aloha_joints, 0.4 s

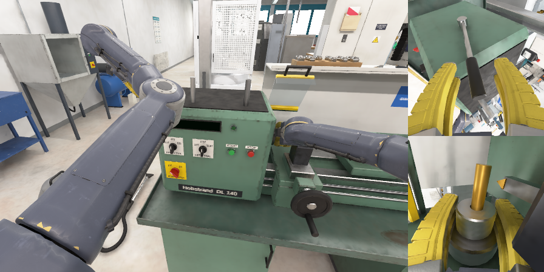R joints 94 12 -108 60 59 -43 -10, 934 -46 302, 84 15 -52, -51 -10 -85, 61. L joints 100 1 70 68 70 146 161, 740 497 511, 55 -28 -79, 84 16 52, 62. Camera 105 31 719, 82 30 -49, 34 -94 0
[1.743, 0.011, 1.220, 1.184, 1.226, 2.554, 2.806, 0.56, 1.633, 0.214, -1.888, 1.049, 1.023, -0.758, -0.181, 0.55]

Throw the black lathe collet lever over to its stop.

[1.743, 0.011, 1.220, 1.185, 1.226, 2.554, 2.806, 0.55, 1.578, 0.251, -1.835, 1.119, 0.710, -0.762, 0.026, 0.73]
